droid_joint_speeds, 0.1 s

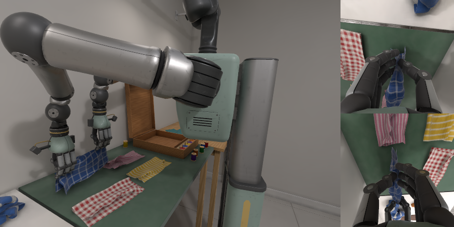R joints 107 9 -111 94 -70 15 9, 510 -1 148, 0 0 -100, -97 24 0, 0, tips 0 -9 145, 23 5 147, 0 8 146, -23 6 146. L joints 105 26 -121 93 -65 12 -37, 559 161 91, -1 0 -100, 98 -22 -1, 0, tips 0 10 144, 23 -5 146, 0 -8 145, -23 -3 146. Torso joints 734. Base. Camera 40 648 437, 21 -96 -16, -97 -22 5

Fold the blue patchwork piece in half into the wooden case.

[0.00, 0.00, 0.00, 0.00, 0.00, 0.00, 0.00, 1.00, 0.000, 0.000, 0.000, 0.000, 0.000, 0.000, 0.000, 0.000, 0.000, 0.000, 0.000, 0.000, 0.16, 0.10, 0.06, 0.14, -0.13, 0.08, 0.01, 1.00, 0.000, 0.000, 0.000, 0.000, 0.000, 0.000, 0.000, 0.000, 0.000, 0.000, 0.000, 0.000, 0.000, 0.000, 0.000, 0.00]
